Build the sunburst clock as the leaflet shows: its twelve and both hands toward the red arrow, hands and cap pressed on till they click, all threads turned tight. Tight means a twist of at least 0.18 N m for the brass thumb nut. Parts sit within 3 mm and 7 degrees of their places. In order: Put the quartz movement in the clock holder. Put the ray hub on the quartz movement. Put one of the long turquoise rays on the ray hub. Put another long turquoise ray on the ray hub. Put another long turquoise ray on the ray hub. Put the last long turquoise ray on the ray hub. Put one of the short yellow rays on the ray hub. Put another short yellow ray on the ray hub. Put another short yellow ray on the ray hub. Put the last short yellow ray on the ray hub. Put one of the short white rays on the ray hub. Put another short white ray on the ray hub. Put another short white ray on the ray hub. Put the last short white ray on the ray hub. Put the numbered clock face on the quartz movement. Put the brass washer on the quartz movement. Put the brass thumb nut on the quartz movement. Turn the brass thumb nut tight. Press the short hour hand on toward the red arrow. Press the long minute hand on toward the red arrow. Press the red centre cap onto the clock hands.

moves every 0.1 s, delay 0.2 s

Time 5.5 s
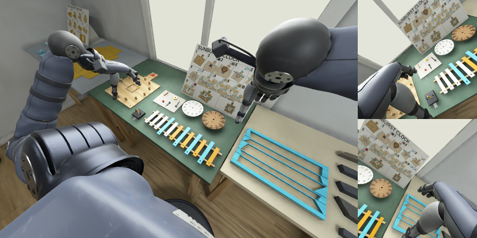C552 R550572316500600500563500578096t515488623i521606624m504606625r487607622l472604602e603523253 L449590358500600500437500422096t515512623i521394624m504394625r487393622l472396602e392593295 E539552

hold
R500498500 L500498500
R500492500e500492500 L500492500e500492500
R500484500e500483500 L500484500e500484499
R500477499e500478500 L500477499e500478500
R500473499e500476499 L500473499e500476503
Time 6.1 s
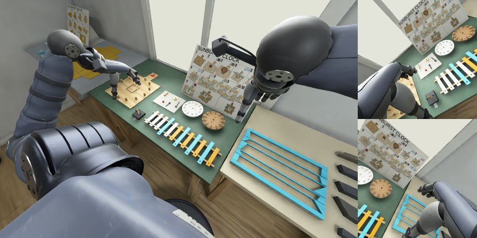C552 R550572316500600500563500578096t515488623i521606624m504606625r487607622l472604602e602524253 L449590358500600500437500422096t515512623i521394624m504394625r487393622l472396602e392594295 E539552

R500473500e500476499 L500473500e500476503
R501476500e500477499 L500476500e500477502
R500480500e500479500 L500479500e500479500
R500480500e500479500 L500479500e500479500
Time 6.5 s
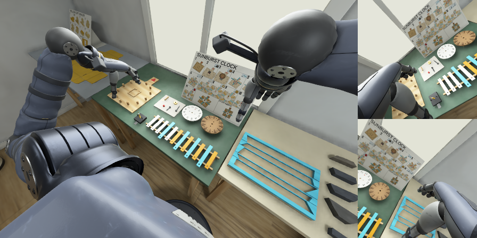C552 R550570316500600500563500578096t515488623i521606624m504606625r487607622l472604602e602523253 L449588358500600500437500423096t515512623i521394624m504394625r487393622l472396602e392593296 E539552

R500480499e500480500 L500480500e500479499
R500479499e500480500 L500480500e500479499
R500481500e500480500 L500481499e500480498
R500486500e501482501 L500486500e500483496
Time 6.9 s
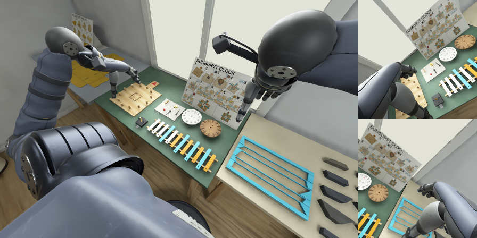C552 R550570316500600500563500578096t515488623i521606624m504606625r487607622l472604602e602523252 L449588358500600500437500423096t515512623i521394624m504394625r487393622l472396602e392593296 E539552

R500493500e501490501 L500493500e500490496
hold
hold
hold
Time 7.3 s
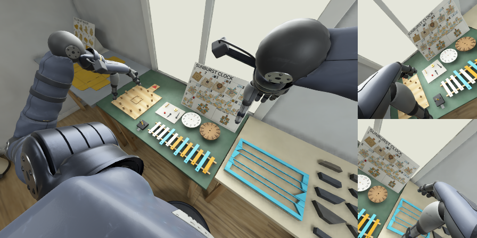C552 R550573316500600500563500578096t515488623i521606624m504606625r487607622l472604602e603523253 L448590358500600500437500422096t515512623i521394624m504394625r487393622l472396602e392593295 E539552

hold
hold
B500500497
B500500491
L501500500 B500500483
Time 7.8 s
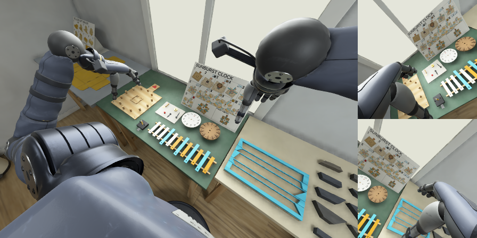C552 R550572316500600500563500578096t515488623i521606624m504606625r487607622l472604602e603523253 L448590358500600500437500422096t515512623i521394624m504394625r487393622l472396602e392593295 E539552

B500500475
R502500499 B500500467
B500500461
B500500455
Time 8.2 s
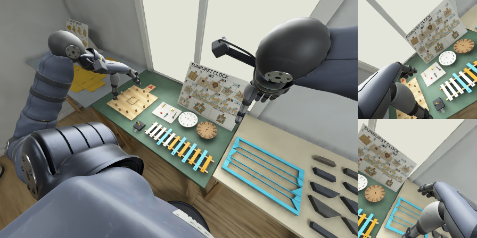C552 R550572316500600500563500578096t515488623i521606624m504606625r487607622l472604602e603523253 L449590358500600500437500422096t515512623i521394624m504394625r487393622l472396602e392593295 E539552

L501499500 B500500449
B500500442
R501500499 L501500500 B500500437
B500500432
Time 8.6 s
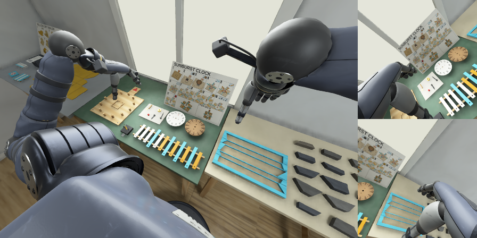C552 R550572316500600500563500578096t515488623i521606624m504606625r487607622l472604602e603523253 L449590358500600500437500423096t515512623i521394624m504394625r487393622l472396602e392593295 E539552

B500500428
L501499499 B500500424
B500500421
B500500419
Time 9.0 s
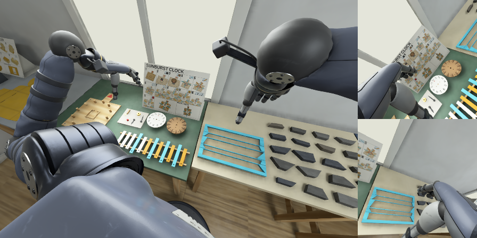C552 R550572316500600500563500578096t515488623i521606624m504606625r487607622l472604602e603523252 L449590358500600500437500423096t515512623i521394624m504394625r487393622l472396602e392592295 E539552

B500500416
B500500415
B500500414
B500500414
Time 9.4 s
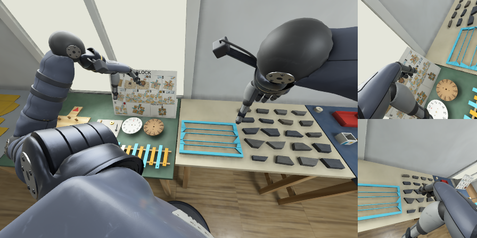C552 R550572316500600500563500578096t515488623i521606624m504606625r487607622l472604602e603523252 L449590358500600500437500423096t515512623i521394624m504394625r487393622l472396602e392592295 E539552

B500500414
B500500415
B500500417
B500500420
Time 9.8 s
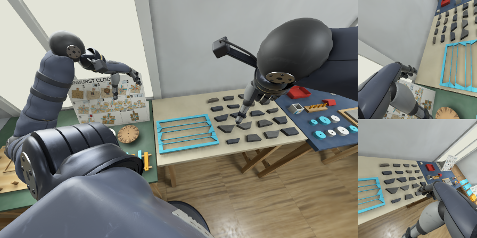C552 R550572316500600500563500578096t515488623i521606624m504606625r487607622l472604602e603523252 L449590358500600500437500423096t515512623i521394624m504394625r487393622l472396602e392592295 E539552

B500500423
B500500427
B500500431
B500500436
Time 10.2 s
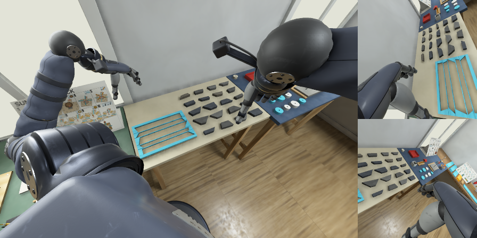C552 R550572316500600500563500578096t515488623i521606624m504606625r487607622l472604602e603523252 L449590358500600500437500423096t515512623i521394624m504394625r487393622l472396602e391592295 E539552

B500500441
B500500447
B500500453
B500500460
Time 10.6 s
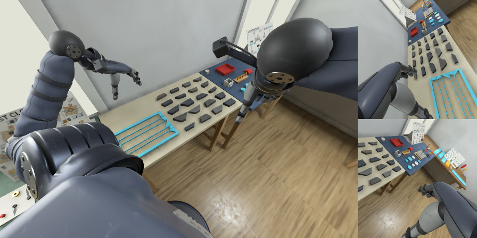C552 R550572316500600500563500578096t515488623i521606624m504606625r487607622l472604602e603523252 L449590358500600500437500423096t515512623i521394624m504394625r487393622l472396602e391592295 E539552

L499500500 B500500467
R499500500 B500500474
L499500499 B500500481
L499500499 B500500489
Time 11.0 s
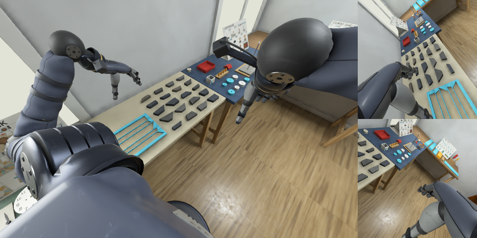C552 R550572316500600500563500578096t515488623i521606624m504606625r487607622l472604602e603523253 L449590358500600500437500423096t515512623i521394624m504394625r487393622l472396602e391592295 E539552

R499500501 B499500496
L499500500 B494500499
B486500500
B476500501
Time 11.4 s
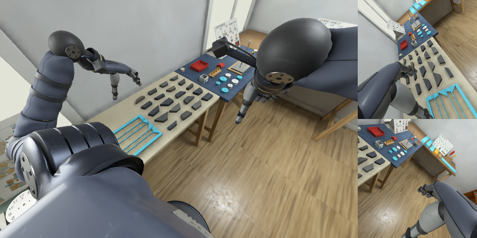C552 R550572316500600500563500578096t515488623i521606624m504606625r487607622l472604602e602523253 L449590358500600500437500422096t515512623i521394624m504394625r487393622l472396602e391593295 E539552

B466500501
B457500500
B449500500
B442500500
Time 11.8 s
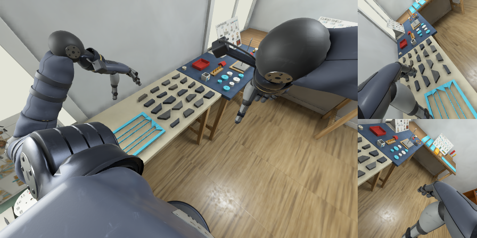C552 R550573316500600499563501578096t515488623i521606624m504606625r487607622l472604602e602523252 L448590357500600500437500422096t515512623i521394624m504394625r487393622l472396602e391592294 E539552

B437500500
R499499498 B433500500
B431500500
B430500500
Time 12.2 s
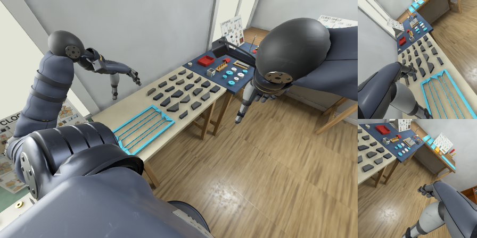C552 R550573316500600500563501578096t515488623i521606624m504606625r487607622l472604602e602523252 L449590358500600500437500422096t515512623i521394624m504394625r487393622l472396602e391593295 E539552

B430500500
B431500500
B435500500
B440500500
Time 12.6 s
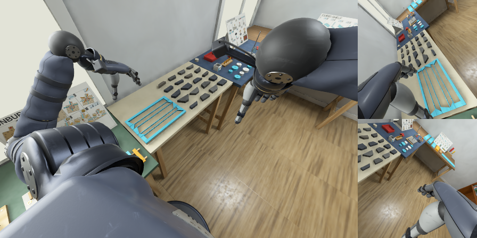C552 R550572316500600500563500578096t515488623i521606624m504606625r487607622l472604602e603523253 L449590358500600500437500422096t515512623i521394624m504394625r487393622l472396602e392593295 E539552

B446500500
B453500500
B462500500
B471500500
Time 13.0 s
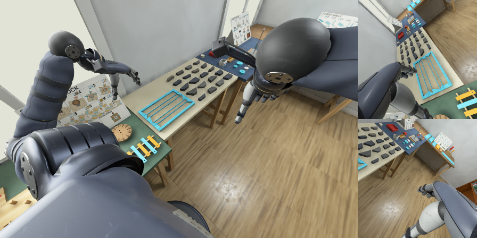C552 R550572316500600500563500578096t515488623i521606624m504606625r487607622l472604602e603523253 L449590358500600500437500422096t515512623i521394624m504394625r487393622l472396602e392593296 E539552

B480500500
B490500500
B498500503
B501500510
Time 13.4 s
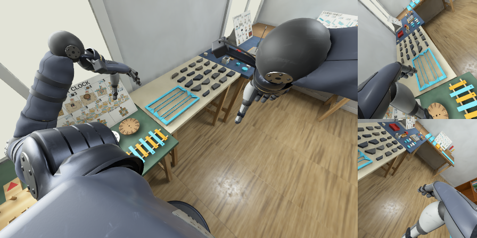C552 R550572316500600500563500578096t515488623i521606624m504606625r487607622l472604602e603523253 L449590358500600500437500422096t515512623i521394624m504394625r487393622l472396602e392593296 E539552

B500500520
L498500499 B500500529
B500500538
R497499499 B500500546
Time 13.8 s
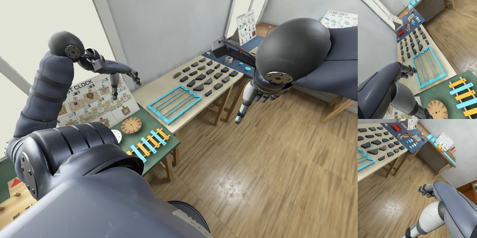C552 R550573316500600500563501578096t515488623i521606624m504606625r487607622l472604602e602523252 L448590358500600500437500422096t515512623i521394624m504394625r487393622l472396602e391593295 E539552

B500500554
L500500501 B500500561
R500500501 B500500567
B500500572
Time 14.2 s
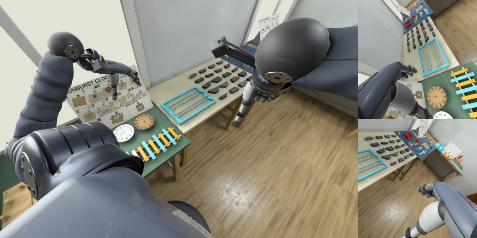C552 R550572316500600500563500578096t515488623i521606624m504606625r487607622l472604602e602523253 L448590358500600500437500422096t515512623i521394624m504394625r487393622l472396602e392593295 E539552

B500500576
L499500499 B500500580
B500500582
B500500583
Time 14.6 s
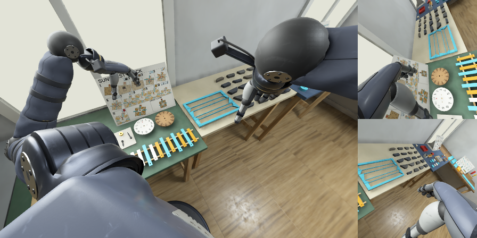C552 R549572316500600500563500578096t515488623i521606624m504606625r487607622l472604602e602523253 L448590358500600500437500423096t515512623i521394624m504394625r487393622l472396602e392593295 E539552

B500500584
B500500583
B500500581
B500500578
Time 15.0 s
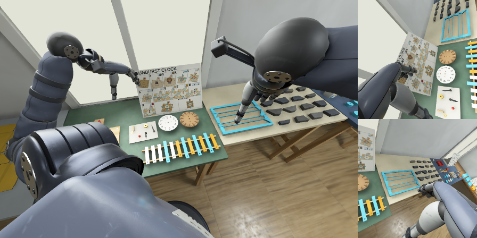C552 R549572316500600500563500578096t515488623i521606624m504606625r487607622l472604602e602523253 L448590357500600500437500423096t515512623i521394624m504394625r487393622l472396602e392593294 E539552

B500500575
B500500569
B500500563
B500500557
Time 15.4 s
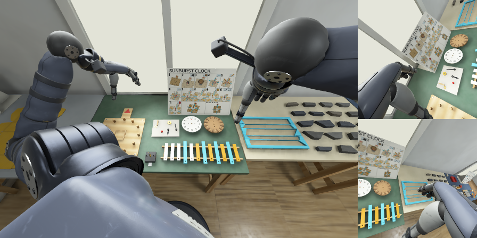C552 R549572316500600500563500578096t515488623i521606624m504606625r487607622l472604602e602523253 L448590357500600500437500422096t515512623i521394624m504394625r487393622l472396602e392593294 E539552

L501499500 B500500550
R501500499 B500500541
B500500532
L502500500 B500500524
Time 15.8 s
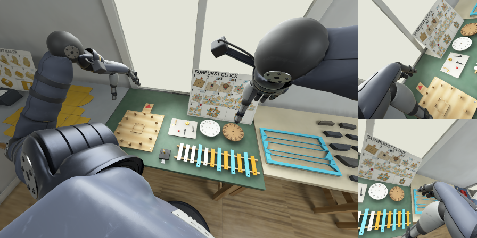C552 R549572316500600500563500578096t515488623i521606624m504606625r487607622l472604602e602523253 L448590358500600500437500422096t515512623i521394624m504394625r487393622l472396602e392593295 E539552

B500500515
R502500499 L502500500
hold
hold
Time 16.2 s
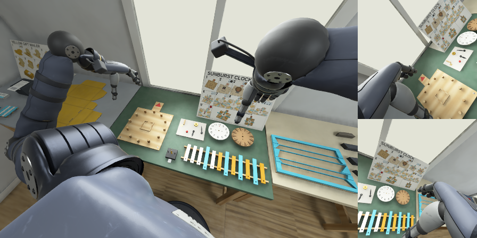C552 R550572316500600500563500578096t515488623i521606624m504606625r487607622l472604602e602523253 L448590358500600500437500422096t515512623i521394624m504394625r487393622l472396602e392593295 E539552

hold
hold
hold
hold
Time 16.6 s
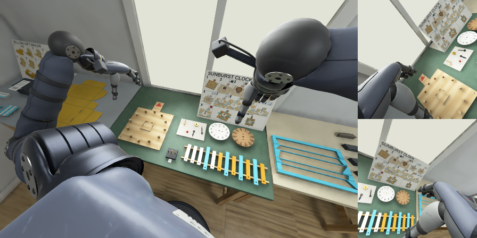C552 R550572316500600500563500578096t515488623i521606624m504606625r487607622l472604602e602523253 L449590358500600500437500422096t515512623i521394624m504394625r487393622l472396602e391593295 E539552

R498502499499500502500
R495504497499500505500
R492506496498500508500
R488509494497500511500
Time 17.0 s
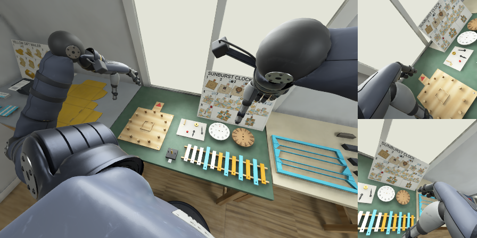C552 R549573316499600499563501578096t515488623i521606624m504606625r487607622l472604602e603523253 L449590358500600500437500422096t515512623i521394624m504394625r487393622l472396602e392593295 E539552

R485510493496500514500
R481511491494501517500e508515499
R477510489493501521500e509518498
R474509487493502524500e511522497
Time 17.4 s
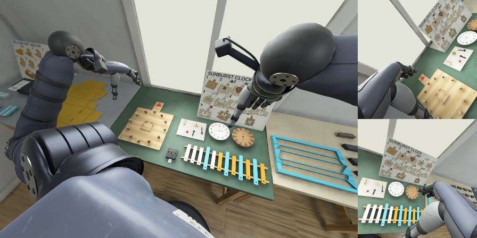C552 R544576313484599495562514577096t515488623i521606624m504606625r487607622l472604602e605528253 L449590358500600500437500422096t515512623i521394624m504394625r487393622l472396602e392593295 E539552

R472506484491502526500
R471502482490503529500
R470497481489504532500
R470491480487505534500e512534491
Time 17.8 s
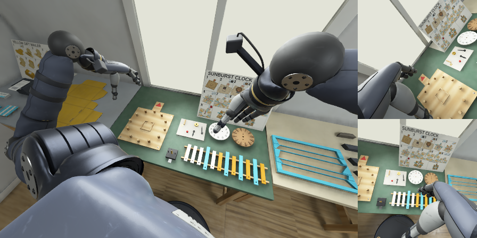C552 R532579307452586486554542573096t515488623i521606624m504606625r487607622l472604602e609537252 L449590358500600500437500422096t515512623i521394624m504394625r487393622l472396602e392593295 E539552

R472485479485506536500e512534488
R476477480483507538500
R482470481482508539500
R489465483480509540500
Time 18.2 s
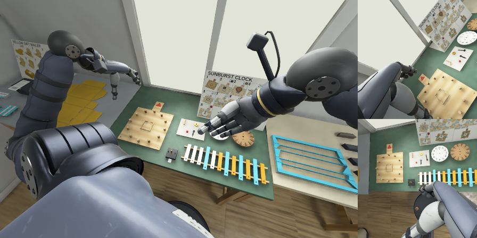C552 R518574299416550478530576558096t515488623i521606624m504606625r487607622l472604602e614551249 L449590358500600500437500423096t515512623i521394624m504394625r487393622l472396602e392593295 E539552

R498460487478510542500
R508457492476510543500e505545473
R519456496474511543500e504543469
R530459500472511544500e501543465
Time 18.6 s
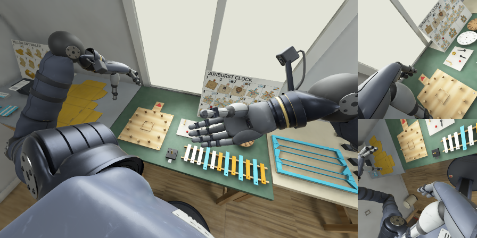C552 R512557292402489485485594532096t515488623i521606624m504606625r487607622l472604602e618570241 L449590358500600500437500422096t515512623i521394624m504394625r487393622l472396602e392593295 E539552

R541464505470511544500
R551471508469510544500
R559481511467510544500
R565493512466509544500e491534453
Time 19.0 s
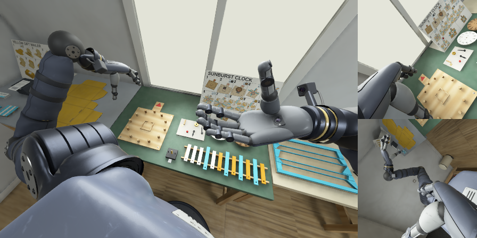C552 R524538293428433517432574503096t515488623i521606624m504606625r487607622l472604602e619587226 L449590358500600500437500423096t515512623i521394624m504394625r487393622l472396602e392593295 E539552

R569506512465508544500e490529451
R569519511465508544500e487526450
R567531508465507543500
R562543504464506542500
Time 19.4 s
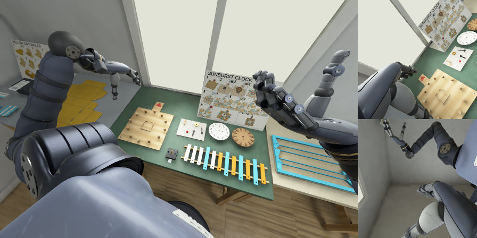C552 R553533300482424562402516491096t515488623i521606624m504606625r487607622l472604602e616601207 L449590358500600500437500423096t515512623i521394624m504394625r487393622l472396602e392593295 E539552

R555553499464505542500
R546561493464505541500
R537566487464504540500
R526568480464503539500e486494454
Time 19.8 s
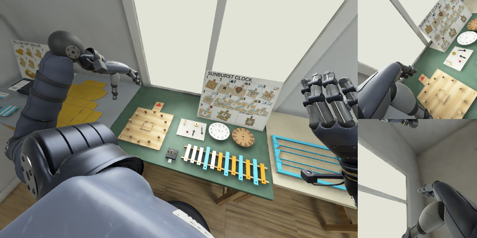C552 R581552303524469592411455508096t515488623i521606624m504606625r487607622l472604602e610607186 L449590358500600500437500423096t515512623i521394624m504394625r487393622l472396602e392593295 E539552

R515569474465503538500e485492457
R505568469465503537500e486488460
R501563465466504535500e488485464
R502556461466505532500e489485468
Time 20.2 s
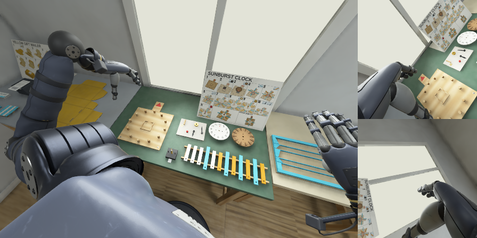C552 R593583295527535590448427544096t515488623i521606624m504606625r487607622l472604602e604604166 L449590358500600500437500423096t515512623i521394624m504394625r487393622l472396602e392593295 E539552

R508547458468507527500e488487473
R519536460472510519500e488491479
R532525464478513512500e488496485
R541515468483515506500e487501489
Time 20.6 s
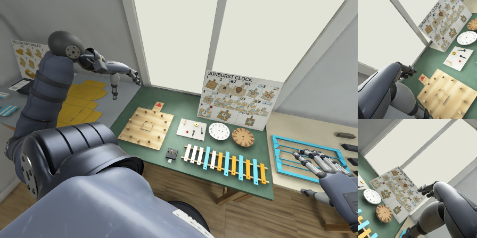C552 R594609278504580560486441580096t515488623i521606624m504606625r487607622l472604602e599598152 L449590358500600500437500422096t515512623i521394624m504394625r487393622l472396602e392593295 E539552

R546509468486516502500e487504492
R547505467487517501500e488505493
R546503464489516501500e488505494
R543501462490516501500e487505494
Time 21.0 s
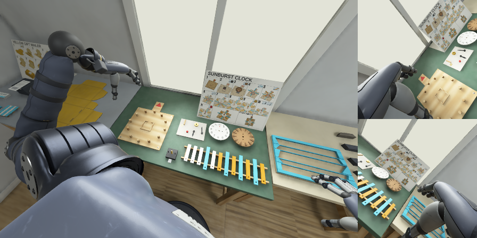C552 R609618262503593535510465593096t515488623i521606624m504606625r487607622l472604602e593598146 L449590358500600500437500422096t515512623i521394624m504394625r487393622l472396602e392593295 E539552

R538501461490515501500e488505495
R533500461491515501500e489503495
R528500462492514502500e489503495
R525500463493513502500e490502495
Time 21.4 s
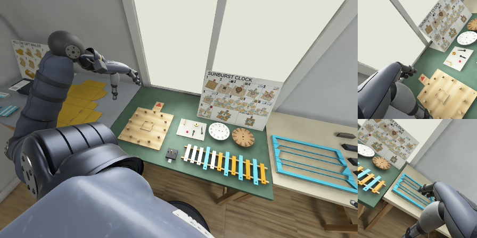C552 R626619246506598520532480592096t515488623i521606624m504606625r487607622l472604602e588600143 L449590358500600500437500422096t515512623i521394624m504394625r487393622l472396602e392593295 E539552

R521499465494512502500e491502496
R517499467494510502500e492502496
R513499470495509502500e493501497
R510499474496508502500e494500497
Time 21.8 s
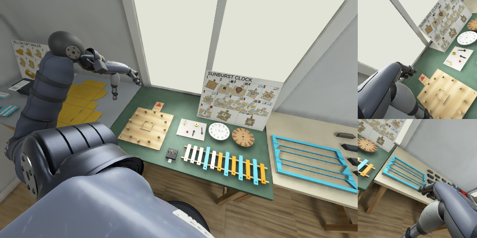C552 R636619229504600509550490586096t515488623i521606624m504606625r487607622l472604602e583601141 L449590358500600500437500422096t515512623i521394624m504394625r487393622l472396602e392593295 E539552

R507499478496507502500e496500497
R505499483497505502500
R504500487498504501500
R502500492
